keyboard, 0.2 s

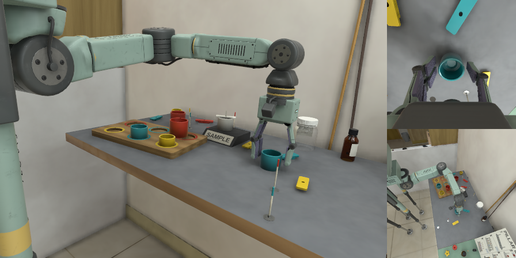R 213 238 637, 0 100 0, 82 0 -58, 68. Base. Camera 273, 2 27 96, 100 -6 0

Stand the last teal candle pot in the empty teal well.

> f2 q1 x23
